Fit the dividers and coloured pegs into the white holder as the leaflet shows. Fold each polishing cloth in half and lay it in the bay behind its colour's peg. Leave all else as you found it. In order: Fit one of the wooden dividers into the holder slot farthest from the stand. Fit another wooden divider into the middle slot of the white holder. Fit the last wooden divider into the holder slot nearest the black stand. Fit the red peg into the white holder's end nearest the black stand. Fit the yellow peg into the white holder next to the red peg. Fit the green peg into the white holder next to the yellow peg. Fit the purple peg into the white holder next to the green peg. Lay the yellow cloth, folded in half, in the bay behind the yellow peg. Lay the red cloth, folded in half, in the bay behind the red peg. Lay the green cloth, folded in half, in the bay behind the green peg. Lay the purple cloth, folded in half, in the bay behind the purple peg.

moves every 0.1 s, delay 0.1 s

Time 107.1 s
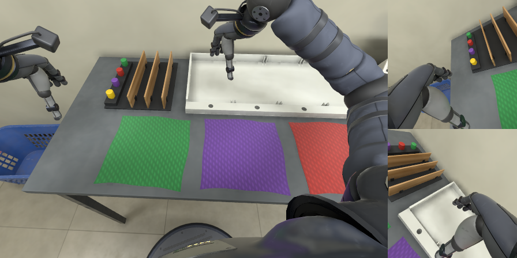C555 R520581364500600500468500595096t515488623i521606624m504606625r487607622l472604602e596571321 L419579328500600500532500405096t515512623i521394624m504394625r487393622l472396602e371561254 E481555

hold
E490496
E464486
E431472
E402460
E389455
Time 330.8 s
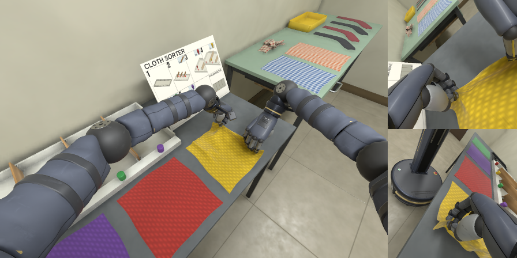C547 R559638354499600501429500430000t516546621i522557625m505554624r488551622l472553609e599582300 L529638384497600503429500430000t516454622i521441626m505444625r488449621l472447609e453580313 E500547

R506507505499500499500 L504507506
R504503502 L501503503
hold
R501500500
hold
hold
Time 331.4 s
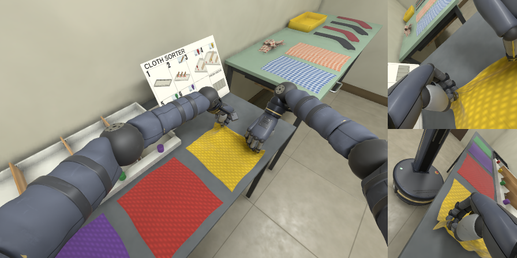C547 R561641356500600500429500429000t516546621i522557625m505554624r488551622l472553609e596582302 L531641387497600503429500430000t516454622i521441626m505444625r488449621l472447609e460580312 E500547

Rt505534479i498476489 Lt505466478
Rt504525486i498481492m500493497r500501499l500501500 Lt503474485i499521491m500510495r500499500l500499500
Rt501506497i499492497m500500499r500505499l500505500 Lt500494497i500510496m499503498r500495500l500495500
R501499500t500491502i500500499m500504501r500507500l500506500 Lt499509502i500502499m499498500r500493500l500494500
Rt499489503i498501500m500504501r500506500l500506500e502496500 Lt498511503i499501500l500494500
R500499500501500500500t500488503m500503501l501504500 L500499500t498512503i499500500
Rt500490502i500504501m500504501r500504500l501506500 Lt499510501i500496500m500496500r500495500l500495500
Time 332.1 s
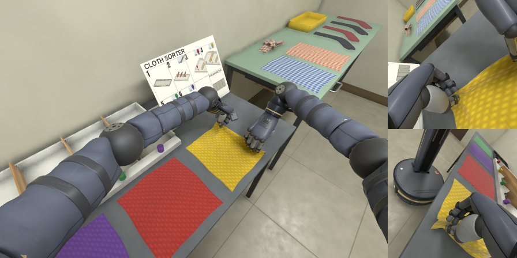C547 R562641356500600500429500430004t515538624i521558625m504558625r488558622l472559609e596581302 L530641387497600503429500430004t515462624i521443625m504442625r488442621l472441609e460580312 E500547

Rt500495500 Lt500504500
Rt500499500m500502500l500503500
hold
Rt500498500i500503500m500503500r500503500l500503500 Lt500503500i500496500m500497500r500497500l501496500
R500499500i500503500r500504500 L500499500t500503500
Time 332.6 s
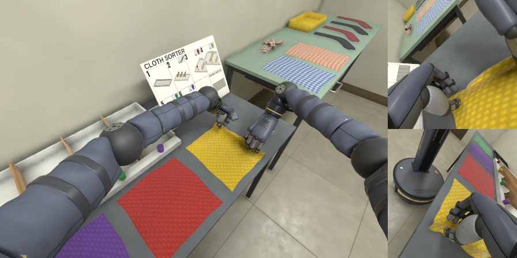C547 R562641356500600500429500429014t515532625i521561626m504561625r488562622l473564609e596581302 L530641387497600503429500430014t515468624i521439625m504438625r488438621l472436609e460580312 E500547

Rm500503500r500503500
Ll500499500
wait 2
Rt500497500i500503500m500503500r500503500l500503500 Lt500503500i500497500m500497500r500497500l500497500
Ri500504500
Rt500497500 Lm500497500
L500499500
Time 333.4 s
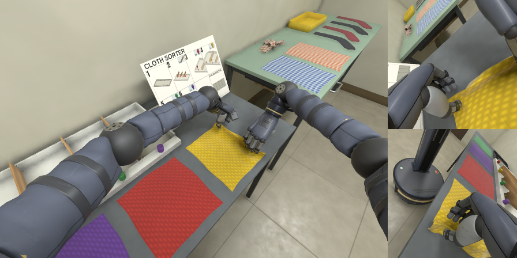C547 R562640356500600500429500429023t515528625i521566626m504566625r488567622l473569609e596581302 L530640387497600503429500430024t515473624i521433625m504434625r488433621l473431609e460580312 E500547

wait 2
Rt500497500i500502500m500503500r500503500l500503500 Lt500503500i500497500m500497500r500497500l500497500
R500499499i500503500
R500498499 L499499499500500499500t500504500i500496500m500496500r500496500l500496500
R499497499t500497500i500503500m500503500r500503500l500503500 L498497498499500499500
R497495498r500502500 L497495498
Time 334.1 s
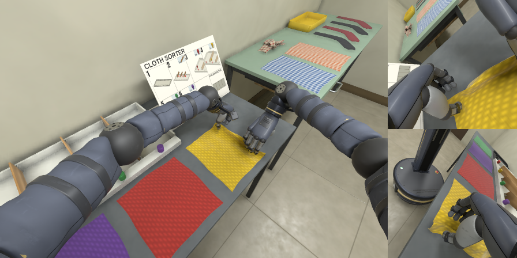C547 R562640355500600500429500429031t514524625i521570626m504570626r488571622l473572609e597581302 L530640387497600503429500430032t514476624i521429625m504430625r487429621l473427609e460580312 E500547

R495494496 L496493496499500499500e488495504
R493494493 L492494494499500498500e480495505
R488498489 L487498490
R483502486 L483502486499500499500
R480505485 L480505485
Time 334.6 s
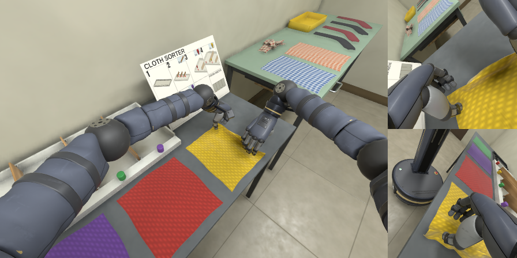C547 R558638352500600500429500429035t514522625i521572626m504572626r488572622l473575609e599581300 L527638384499600501429500430034t514478624i521428625m504428625r487428621l473426609e451579314 E500547

R481505486 L481505486
R485504489 L486505488
R491502493 L491503492
R496502496 L495502496
hold
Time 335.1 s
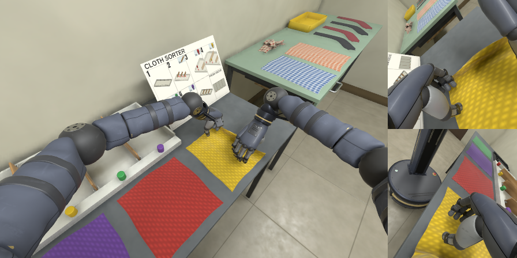C547 R550640346500600501429501429035t514522625i521572626m504572626r488572622l473575609e601584298 L519640377500600501429500430035t514478624i521428625m504428625r487428621l473426609e438581313 E500547

hold
hold
R497508499499502501500 L502508502500502500500
R495516498499503501500 L503515504501503499500
R497517499499502501500 L503516503
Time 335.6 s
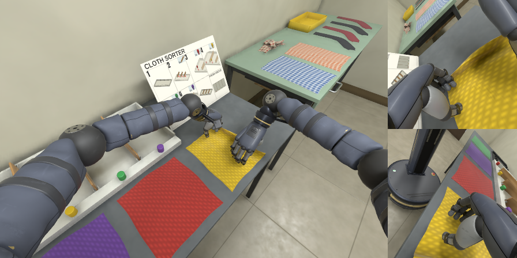C547 R548643345499600499428499431035t514522625i521572626m504572626r488572622l473575609e600585298 L519643377500600501428500431035t514478624i521428625m504428625r487428621l473426609e438582313 E500547

R499512500 L501512501
R500507499 L500508500500501500500
R500504499 L500504500
R500503500 L500502500
L500502500
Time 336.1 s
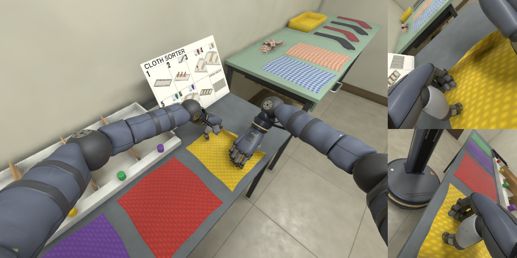C547 R548648345499600499427498432035t514522625i521572626m504572626r488572622l473575609e599588297 L519648378500600501426501432035t514478624i521428625m504428625r487428621l473426609e440585312 E500547

R500502500t501500500
Lt501501500
Rt501499500
hold
Rt501501500i500498500m500499500r500496500l500496500 Lt501499500i500502500m500502500r500502500l500502500
Rt501508499i500495499m500498499r500493500l500493500 Lt501491499i500504500r500505500l500505500
Rt501515497i500491498m500496499 Lt502481496i499509498m500505499
Rt502520495i499490497m500495498 Lt503473492i499513497m500507498r500504500l500504500
Rt502520495i499491498m500494499r500498500l500498500 Lt502478493i499513497m500508498r500504500l500504500
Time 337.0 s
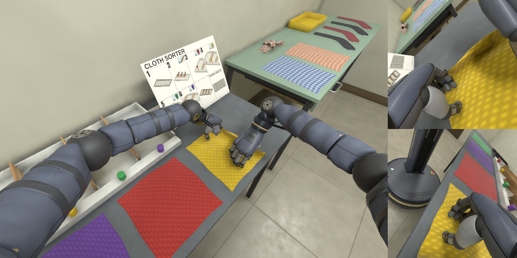C547 R548648345499600500427499432032t515523624i521569625m504571625r488568622l472570609e599588297 L519648378500600501426501432030t515475624i521430625m504429625r487431621l472429609e440586312 E500547

Rt501515495i500492498m500494499r500498500l500497500 Lt499513504i501496502m500500501r500499500l500499500
Rt500504499i500496500r500497500l500497500 Lt498518507i501494503m500499502r500500501l500501500
Rt498484505i501507502m500500501r500501500l500502500 Lr500499500l500499500
Ri500508503m500502502l500503500 Lt499506501i500496501
Rt499488504i500505502m500500501r500501500l500501500 Lt499501500i500499500r500503500l500503500
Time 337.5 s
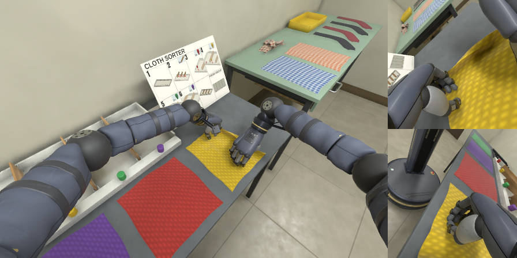C547 R548648345499600499427498432004t516542620i521559623m504564624r488564622l472566609e599588297 L519648378501600501426501432018t516468624i521436625m504434625r487433622l472432609e440586312 E500547

Rt500500501i500500501m500501501r500496500l500495500 Lt499502500i500500501m500502500r500502500l500502500
Rt501509498i500495499m500498499r500495500 Lt500501500i500499500m500501500r500503500l500503500
Rt501514496i500493498m500497499r500495500l500495500 Lt500496499i500503499m500502499r500505500l500505500
Rt502515495i500492498m500496499 Lt501487497i500507498m500503499r500505500
Rt502520491i499488496m500494498r500498500l500498500 Lt503475491i499513496m500507498
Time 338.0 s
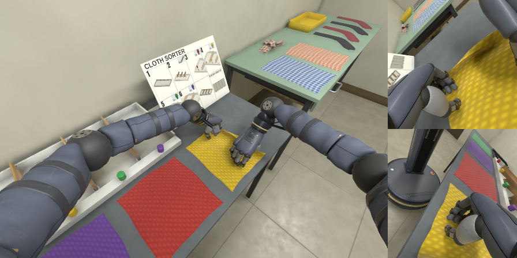C547 R548648345499600499427498432007t516539622i521560624m504563624r488561622l472563609e599588297 L519648378501600501426501432018t515469624i521436625m504436625r488437622l472435609e440586311 E500547

Rt502517492i499490496m500494498 Lt505466482i499520492m500510496
Rt499486505i500504502m500500502r500502500l500502500 Lt504473484i499517493m501509496r500502500l500502500
Rt500492504i500500501m500502502r500497500l500498500 Lt499513506i501496502m500497502
Rt500485505i501504502m500503502r500502500l500502500 Lt500504503i500503500m500498502r500502500l500502500
Rt499495502i501501501m500499501r500498500l500498500 Lt499515507i501499502m500498503r500501500
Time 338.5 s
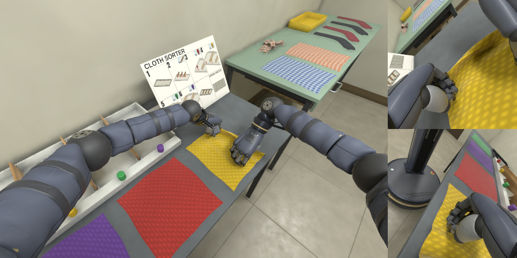C547 R548648345499600499427498432002t516541622i520557624m504559625r488560622l472562609e599588297 L519648378500600501427501432000t516448617i520443624m504444622r488442622l472440609e440586311 E500547

R499501500t500501500i501500500m500499500r500496500l501496500 Lt500507503i500498501m500499501r500502500l500502500
Rt501513496i500495498m500497499 Lt501497500i500502499m500501500r500502500
Rt502522491i499490496m500495497 Lt502483494i500507497m500504498r500503500l501503500
Rt503524489i499488495m500494497 Lt502479491i500510496m500506498
Rt505529482i499482492m500492496l500499500 Lt504472483i499516493m500508496
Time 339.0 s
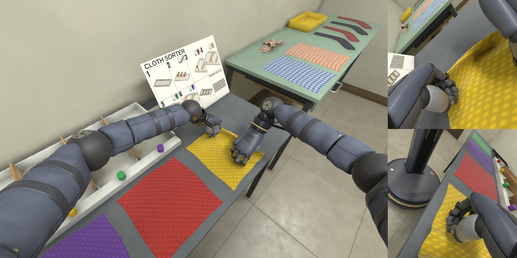C547 R548648345499600499427498432000t516546621i521555624m504557624r487555622l473557609e599588297 L519648378501600501426501432000t516455622i521444624m504442624r488444622l472442609e440586311 E500547

Rt500491504i500501501m500501502r500496500l500496500 Lt505470480i498519491m500508496r500501500l500501500
Rt500492505i499499501m500500503r500494500l500495500 Lt500507504i500501501m500501502r500505500l500505500
Ri498498501m500499502l500494500 Lr500505500l500505500
Rt500499503i499497501m500497501r500495499l500495500 Lt499516510i496496504m500500503r500506500l500506500
Rt500503501i500496500m500495500 Lt500512507i498501502m500503501r500504500
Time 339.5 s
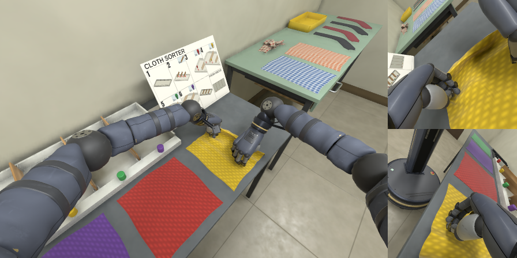C547 R548648345499600499427498432000t515543624i521555625m504554625r487549622l473552610e599588297 L519648378501600501426501432000t515442617i523448624m504448624r487449622l472447610e440586312 E500547

Rt501504500i500495499m500495500 Lt501511506i499503501m500504501
Ri500493499m500494500 Lt501510505i499506499m501505500
Lt502501500i498509497m501504498
Rt500505499m500498499 Lt504484491i496519492m501509495
Rt502521491i498488495m501494496 Lt507470479i495527486m502513492
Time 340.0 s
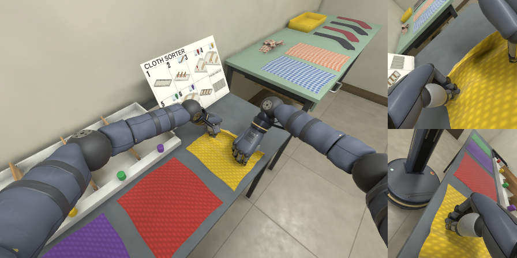C547 R548648345498600499427498431000t515543625i522552626m504549626r487547621l472549610e599588297 L519648378501600502426502432000t514444621i523447627m503450626r487453622l472451609e440585312 E500547

Rt505539480i497478490m501488493 Li494527486m502513492
Rt507547471i497473486m502485492 Li494521488m502510494
Lt507478484m501506497
R500500500
hold
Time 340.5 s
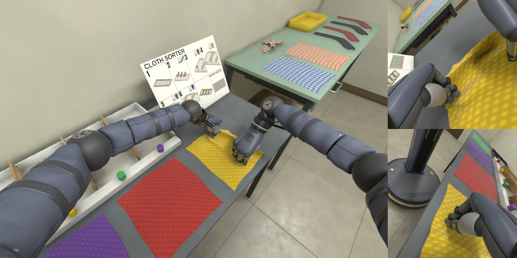C547 R548648345499600499427498432000t514549624i522551626m504547625r487547621l472549610e599588297 L519648378501600501426501432000t514436616i522454624m505458621r487453622l472451609e440586311 E500547

hold
Rm502487492 L500500500
hold
hold
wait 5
R500497500 L500497500
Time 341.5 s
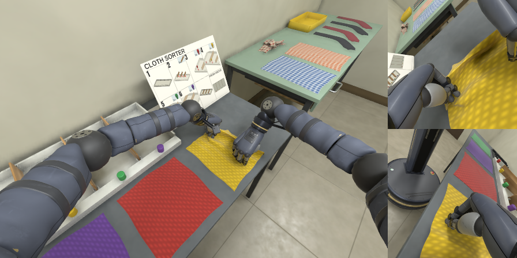C547 R548648345499600499427498432000t514549624i522551626m504547625r487547621l472549610e599588297 L519648378501600501426501432000t515436616i522454624m505458622r487453622l472451609e440586311 E500547

R500494500 L500494500
R500491500 L500491500
R500490500t508541474 L499489499500500499500t506479485
R500492501499501500500t506530483i498481491m501492495r500503501l500503500 L499490499t504489493i497514493m500501499r500498500l500498500
R500495501t503511495i499491496m500498498r500504500l500504500 L499494499t502508503i499503498m499494502r500495500l499495500
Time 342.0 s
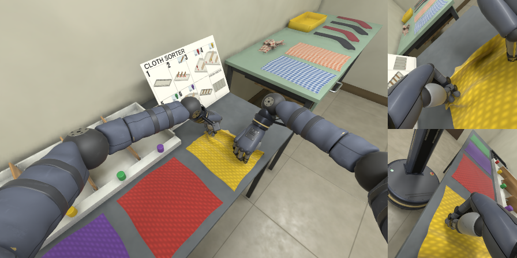C547 R548644345499600499427498432000t514549624i522551626m504547625r487547621l472549610e599587297 L519644378501600501427502432000t515436616i522454624m505458622r487453622l472451609e439584312 E500547

Rt501487500i500507499m500510501r500511500l499512500 Lt501527507i500489501m499484503r500488500l500490500
Rt500492500i501499499m499504500r500504500l500504500 L499500499t501524508i499493501m499488504r500494500l500495500
Rt500484500i501510501m499513502r500509500l500509500 Lt501531508i500485502m499485504r500489500l501489500
Rt500492501i500502501m499505501r500503500l501502500 L499500499t500527511i501488503m499485507r500498500l500497500
Rt500487500i499510500m500512500r500509500l499510500 L499500499t499535511i502481502m498480506r500491500l500491500
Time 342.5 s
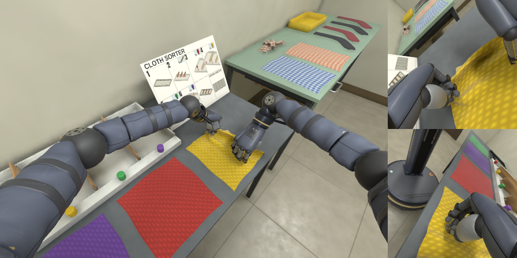C547 R548643346499600498427498432005t514538624i523558627m504557626r487556621l472559610e599586298 L519643377501600501426502432000t514439614i521454621m505458617r487441622l472440610e438584312 E500547

Rt500496500i499502499m500503499r500504500l500504500 L499500499t499529512i502485503m498485507r500499500l500499500
Rt500490500i499509499m500509499r500510500l500510500 L499500499t499536511i502478503m497476507r500492500l500492500
Rt501498500i499502499m501502499r500504500l501503500 L499500499t498530511i502485504m497484507r500501500l500501500
Rt500492501i500508500m501508500r500509500l500509500 L499500498t498538510i503478505m497475507r500493500l500493500
Rt500497501i500503500m501503500r500503500l500503499 Lt497532510i504486506m497484507r500502500l500502500
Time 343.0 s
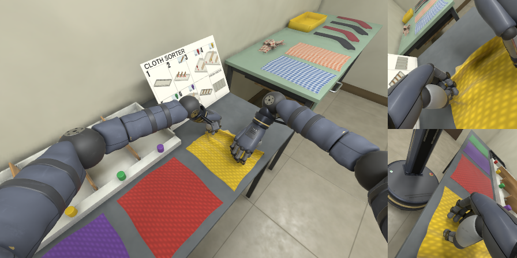C547 R548643346499600498427498432023t515527624i521566625m504566625r487566621l472568610e599587298 L518643377501600501426502432000t514439615i522451619m504454617r487435622l472434610e437584312 E500547

Rt500494500i500507500m500507500r500507500l500507499 L499500499t497536509i504477506m497477507r500494500l501493500
Rr500504500 Lt497538509i504474506m498477506r500494500l501493500
Lt498528504i501484502m500484503r500494499
Ri500501500m500501500 Lt500512501i498495501r500496500
Lt501505500m501497501
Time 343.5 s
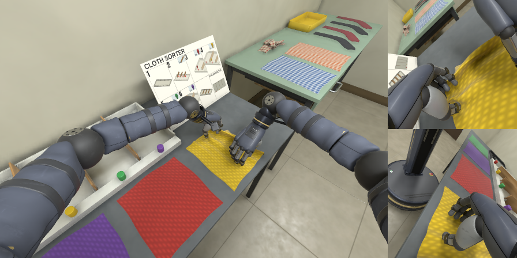C547 R548643346499600498427498432037t515521624i521573625m504573625r487574622l472576609e599587298 L518643376501600501426502432036t511478624i526426625m502427624r487428622l473425610e436584312 E500547

Lt502501500i497501500
hold
Lm501500501
Lt501500500i499500500
Lm501501500
hold
Lt501499500i499501500m501501500
hold
Lt501499500
L500500500
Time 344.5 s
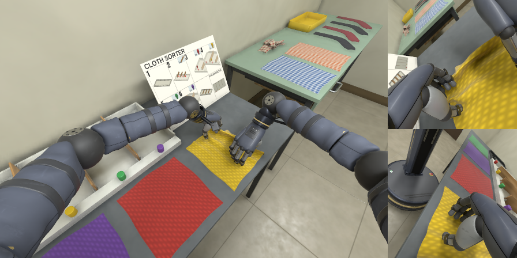C547 R548643346499600498427498432037t515521624i521573625m504573625r487574622l472576609e599587298 L518643376501600501426502432038t514480624i521427625m504426625r487427622l473425610e436584312 E500547

L502504501
L503509502
L503510502
L501507501
L500505499
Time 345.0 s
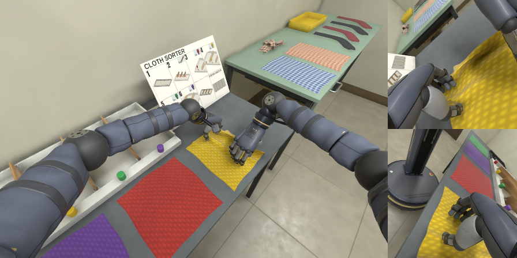C547 R548643346499600498427498432037t515521624i521573625m504573625r487574622l472576609e599587297 L519647377501600501426502432037t515480624i521427625m504426625r487427622l473425610e439585311 E500547

R500499500
L499501500
hold
L500500500
hold
Li500499500r500503500l500502500
Lt501490498i500504499m500503499r500505500l500505500
Lt502480495i500509498m500505498
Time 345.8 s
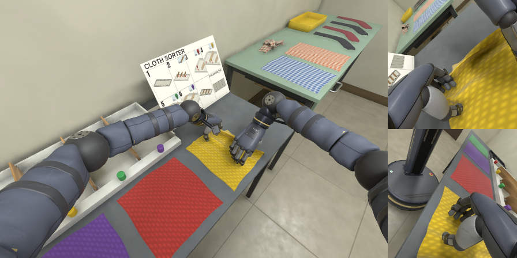C547 R548643346499600498427498432037t515521624i521573625m504573625r487574622l472576609e599586298 L519648377501600501426502432037t515480624i521427625m504426625r487427622l473425610e439586311 E500547

Lt502474492i499513497m500507498
L500500500t502477492i499513497m500507498r500503500l500503499
Li500509498m500507499r500504500l500504499
Lt501495499r500505500l500504500
Lt500499501i500504500m500503501r500504500l500504500
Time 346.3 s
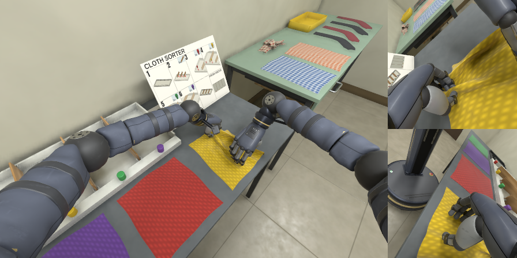C547 R548643346499600498427498432037t515521624i521573625m504573625r487574622l472576609e599586298 L519648377501600501426502432001t517453617i520440623m504435623r487433622l473432609e439586311 E500547

Lt500500502m500502501r500504500l500504500
Lr500503500l500504500
Lt499503502i500503500r500504500l500504500
Lt499505502i500502500
Lt499507503i500500501m500500501r500503500l500502500
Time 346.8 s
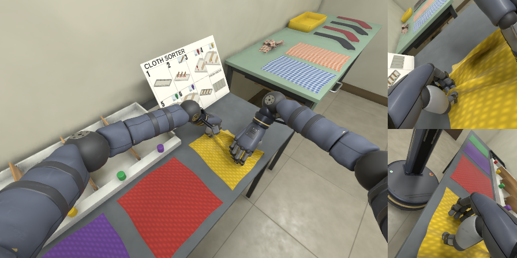C547 R548643346499600498427498432037t515521624i521573625m504573625r487574622l472576609e599586298 L519648377501600501426502432000t517455620i521440624m504439624r487439622l473438609e439586311 E500547

Lt499506503
Lt500506502i500498501l500501500
Lr500502500l500502500
Lt500501500m500501500
Lt500494498i500503499m500502499
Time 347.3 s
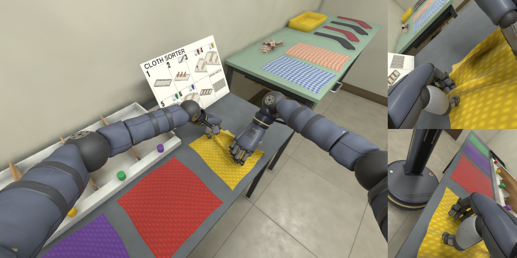C547 R548643346499600498427498432037t515521624i521573625m504573625r487574622l472576609e599586298 L519648377501600501426502432009t516463623i521440625m504439625r487442622l473440609e439586311 E500547

Lt501486496i500507498m500504499
Lt500502501i500499500m500499500r500499500l500499500
Lt500497500i500502500m500501500r500500499l500501500
Lt501490496i500507498m500503499r500501500
Lt502485493i500509497m500505498
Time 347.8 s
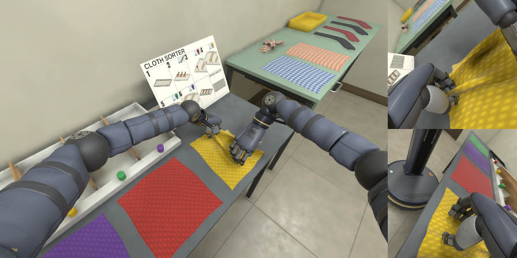C547 R548643346499600498427498432037t515521624i521573625m504573625r487574622l472576609e599586298 L519648377501600501426502432003t516459622i521442624m504440624r487443622l472441609e439586311 E500547

Lt503474486i499515494m500508497r500502500l500501500
Lt505467480i499520491m500510496l500501500
hold
Lt507468480i500522490m501509496r500501500l500501500
Lt508468480i503523490m501509496r500502500l500502500
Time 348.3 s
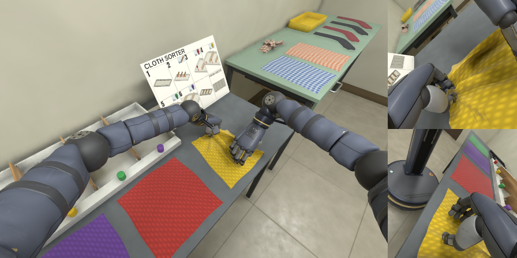C547 R548643346499600498427498432037t515521624i521573625m504573625r487574622l472576609e599586298 L519648377501600501426502432000t513454621i516442625m503444623r487445622l472443609e439586311 E500547

Lm501510496
Lt506469480m501511496l500502500
Li496524489r500501500
Lt506469480l500501500
Lt506468480m501511495r500501500l500501500
Lt506468479i496524489r500501500
